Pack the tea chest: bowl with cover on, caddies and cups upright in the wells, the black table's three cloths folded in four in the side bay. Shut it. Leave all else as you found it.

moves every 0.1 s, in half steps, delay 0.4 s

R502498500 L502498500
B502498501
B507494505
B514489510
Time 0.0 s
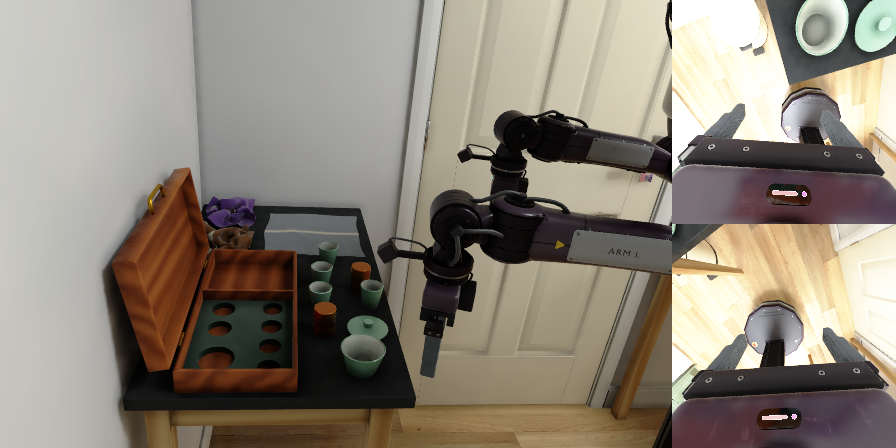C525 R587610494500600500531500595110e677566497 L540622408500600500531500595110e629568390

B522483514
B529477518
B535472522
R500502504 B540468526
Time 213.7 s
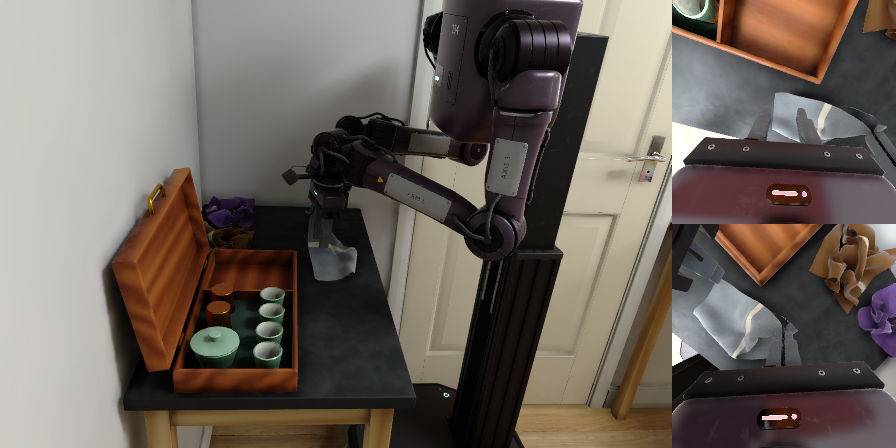C525 R491624539467593484421482558002e590588581 L495626504493600499471499596036e573592457

L502508502500500498500
L502516504
L500522506502500496500
L502526506502500496500
L502530506500500496500
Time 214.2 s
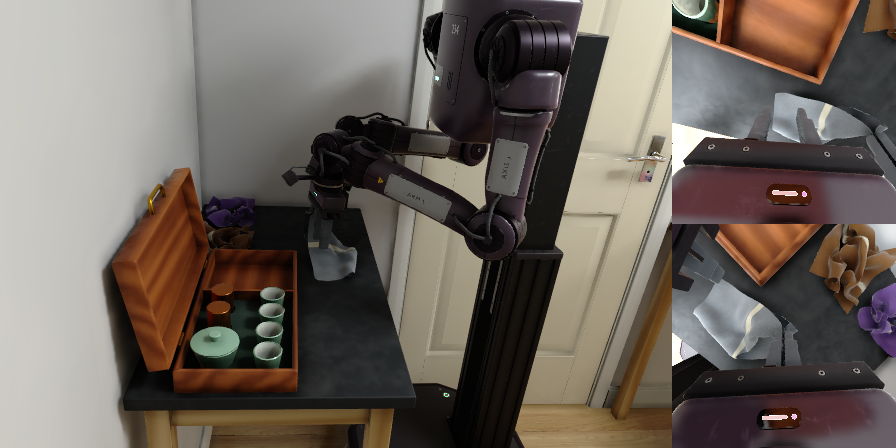C525 R491624539467593484421482558002e590588581 L495627504493600499471499596036e573592457

L502530506500500496500
L502530506500500496500
L502530504500500496500
L500530504
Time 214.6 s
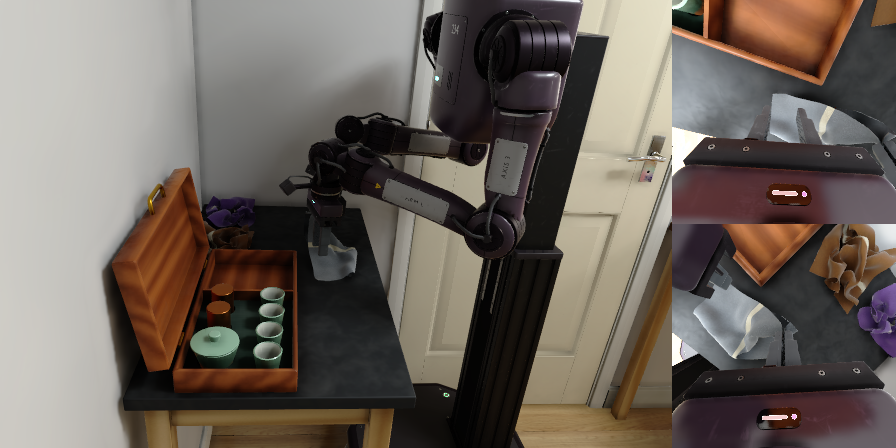C525 R491624539467593484421482558002e590588581 L495631505496600500471499596036e574592459

L500530502
L502530502
L504528500
L502526500
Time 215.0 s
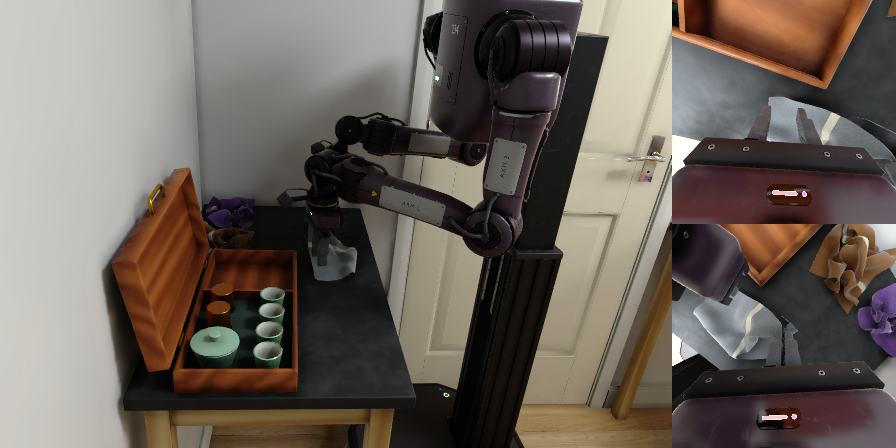C525 R491624539467593484421482558002e590588581 L495639506500600500471500596036e573592460

L502518498
L502510500
L502504500500500500497
L502500500500500500509
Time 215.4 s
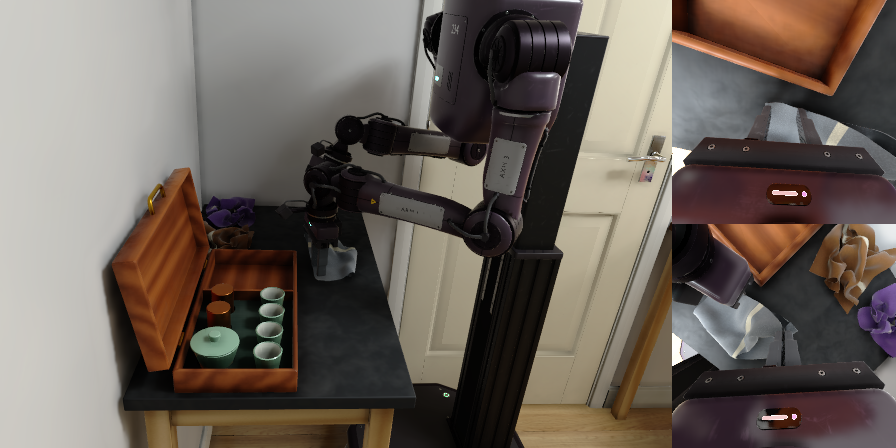C525 R491624539467593484421482558002e590588581 L495646507500600500471500596036e573592461

hold
hold
hold
hold
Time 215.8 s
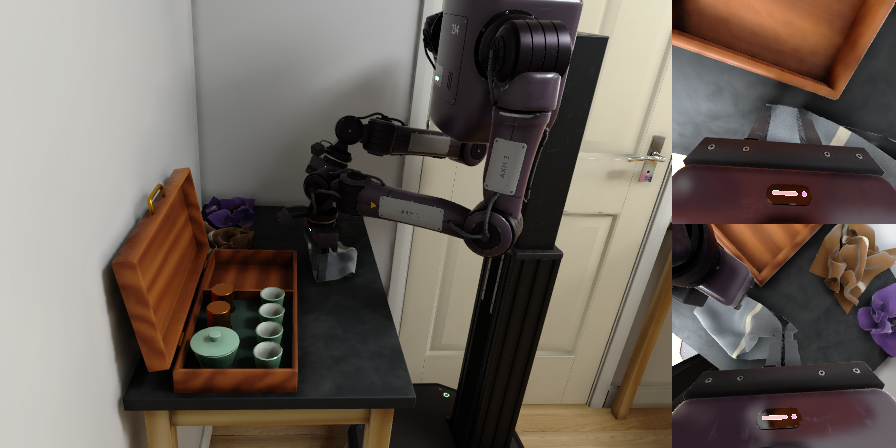C525 R491624539467593484421482558002e590588581 L495648507500600500471500596036e573592461

hold
hold
L500500498
L500504498
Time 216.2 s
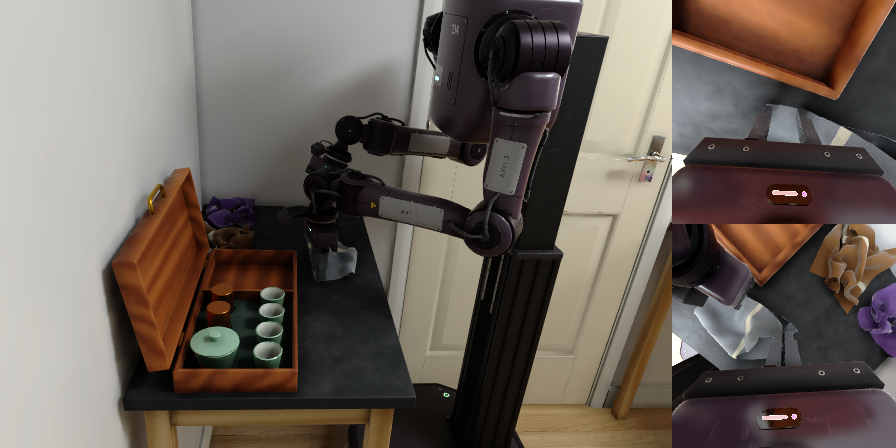C525 R491624539467593484421482558002e590588581 L495648507500600500471500596035e573592461

L502504500
L502506500
L502506500500500500494
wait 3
L502504500
hold
L502504498500500500494
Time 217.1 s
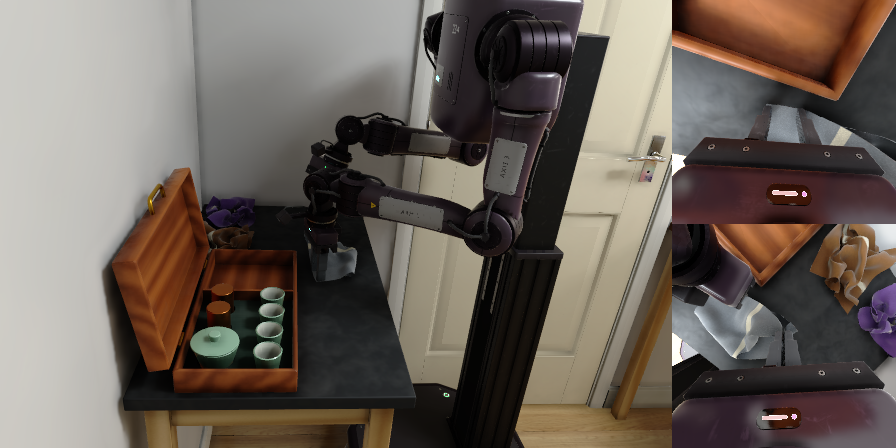C525 R491624539467593484421482558002e590588581 L495648507500600500471500596035e573592461

hold
hold
L504506498
L504506498500500500494
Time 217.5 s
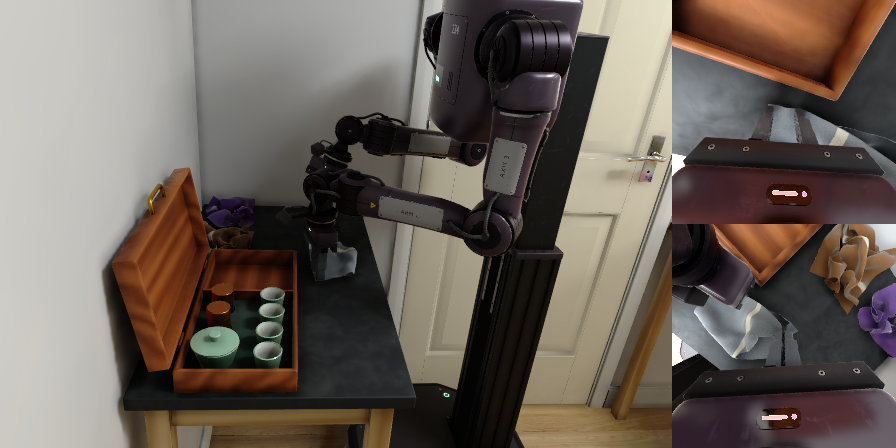C525 R491624539467593484421482558002e590588581 L495648507500600500471500596030e573592461

hold
hold
hold
L504504498498498500493
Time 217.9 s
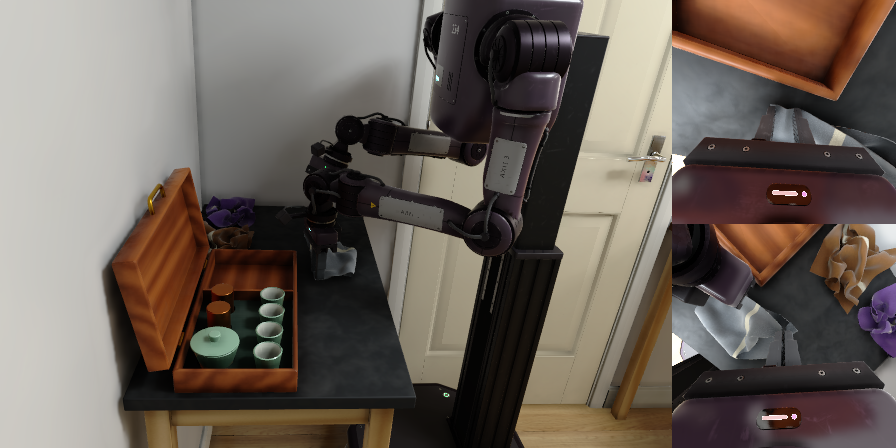C525 R491624539467593484421482558002e590588581 L495648507500600500471500596024e573592461

hold
L502506496
hold
L504506496500500500494
L504506496500500500494
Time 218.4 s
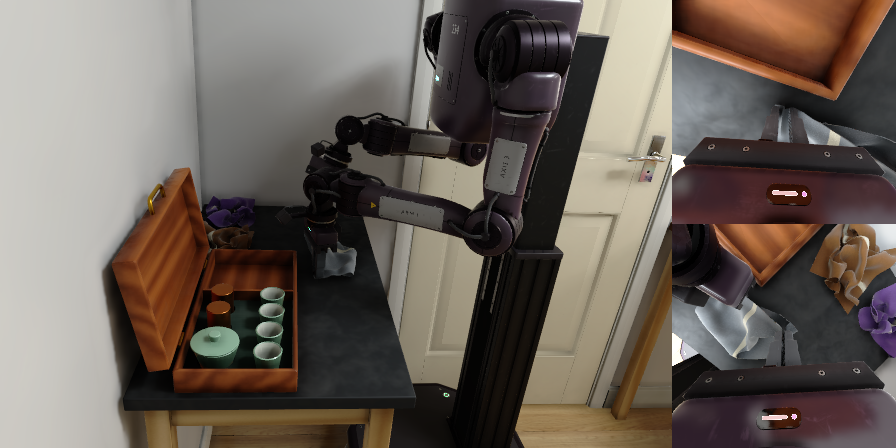C525 R491624539467593484421482558002e590588580 L495648507499600501470499595012e573592461

L504506494498500498500
hold
hold
hold
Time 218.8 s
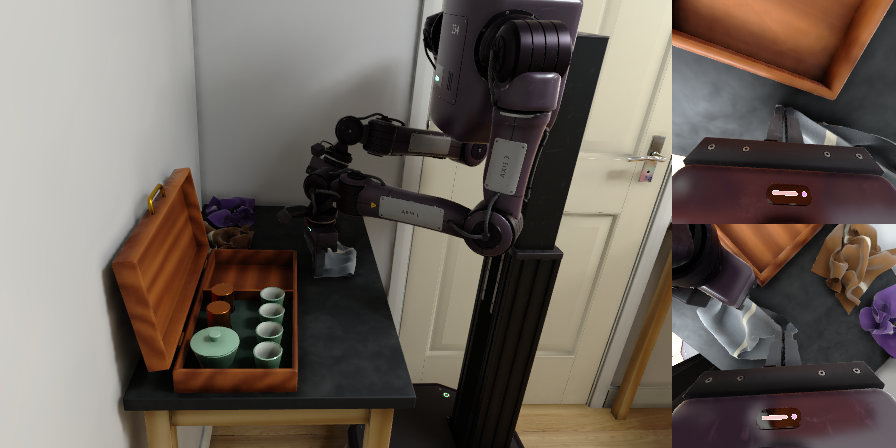C525 R491624539467593484421482558002e591588580 L495648507499600501470498595004e574592461

hold
hold
hold
hold
hold
hold
hold
hold
hold
hold
hold
L504508494
hold
L504506494
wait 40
R500494502500502502500 L505500492498502500500
R500492502498504500500 L505494490498502502500
R502490502498506500500 L503484488500504504500
R502486502498508500500 L503474488500504506500
R500484502496510500500 L503466488502506506500
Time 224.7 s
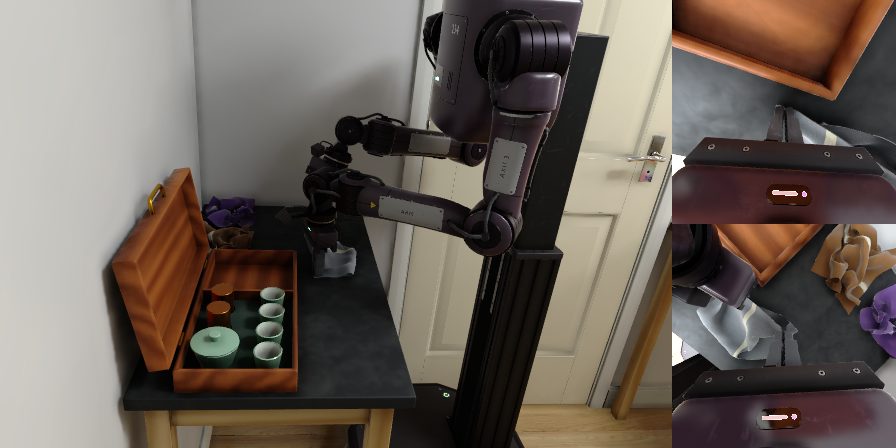C525 R491624539467593484421482558002e591588580 L495648507500600501470499595004e573592462

R500486500494512498500 L503462486502506506500
R500486498494512498500 L501460486501506508500
R500484498496512498500 L501460488501508508500
R500484498494514498500e479506515 L499460488501508508495
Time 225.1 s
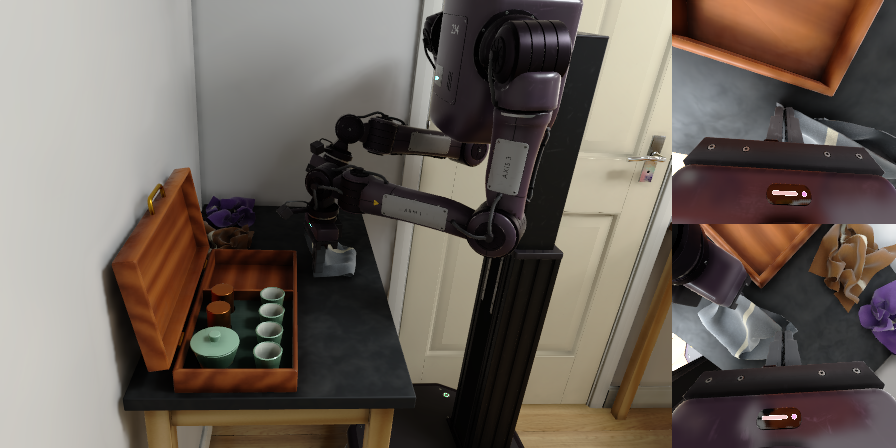C525 R491623539467593483423484562002e590588580 L495644506497600502473497596003e575592460

R500486498492516497500e482504507 L499460488503506510500
R500484494490520497500 L499460488503506510500
R500484494490524497500 L499458486503508512500
R500484494490524495500 L499458486503508512500
